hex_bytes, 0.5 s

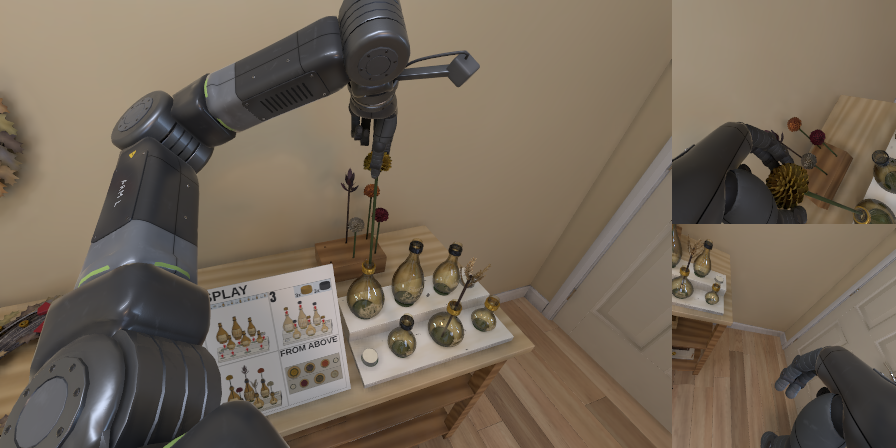R 533 230 -97, 0 100 0, 30 0 95, 43, tips 15 18 124, 24 76 126, 7 76 125, -10 40 66, -21 39 60. L 74 211 462, -2 100 5, -23 4 -97, 39, tips 15 -19 125, 24 -74 126, 6 -74 125, -10 -40 65, -21 -39 59. Base. Head 43 37. Camera 1495, 0 60 80, 100 0 0

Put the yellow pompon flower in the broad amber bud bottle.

8008008008008008008C58008008008008008008008008008008008008008008007FD82FBBE8008008009EB800800800800800800800800800800800800800800800800800800800800
